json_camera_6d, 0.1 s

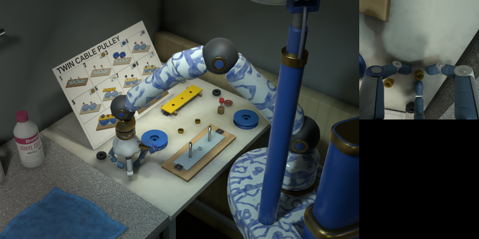R -162 161 1597, 0 78 63, -77 40 -50, 34, tips 0 -25 133, 21 12 132, -22 12 132. Base. Camera 1130, 0 -78 -63
{"arm": {"position": [-0.162, 0.161, 1.597], "rotation": [0.640, 0.481, -0.599, -0.768, 0.405, -0.496], "gripper": 0.034, "thumb": [0.000, -0.025, 0.133], "index": [0.021, 0.012, 0.132], "middle": [-0.022, 0.012, 0.132]}, "base": [0.000, 0.000, 0.000]}

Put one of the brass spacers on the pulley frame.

{"arm": {"position": [-0.162, 0.163, 1.599], "rotation": [0.640, 0.481, -0.599, -0.768, 0.404, -0.497], "gripper": 0.034, "thumb": [0.000, -0.025, 0.133], "index": [0.022, 0.012, 0.132], "middle": [-0.022, 0.012, 0.132]}, "base": [0.000, 0.000, 0.000]}
